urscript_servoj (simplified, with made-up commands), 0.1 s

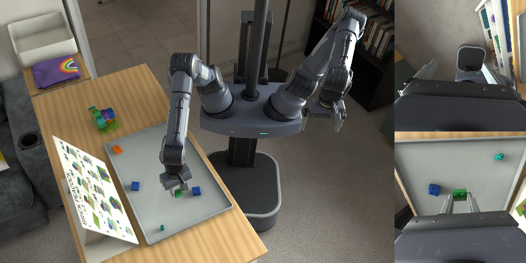R joints -5 41 -18 82 -10 56 -38, 542 -289 82, 0 0 -100, 56 -83 0, 30. L joints -13 5 1 94 -19 86 17, 387 219 309, 0 0 -100, 0 -100 0, 110. Torso joints 543. Base. Camera 1352 -136 1348, -66 -6 -75, -7 100 -1
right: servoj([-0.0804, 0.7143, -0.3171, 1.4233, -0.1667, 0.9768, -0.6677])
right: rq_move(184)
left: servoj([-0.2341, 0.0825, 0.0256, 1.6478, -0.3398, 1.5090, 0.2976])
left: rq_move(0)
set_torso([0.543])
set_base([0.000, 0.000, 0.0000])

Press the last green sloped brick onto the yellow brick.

right: servoj([-0.0228, 0.5913, -0.3332, 1.5477, -0.1917, 0.9444, -0.7490])
right: rq_move(255)
set_base([0.000, 0.000, -0.0002])
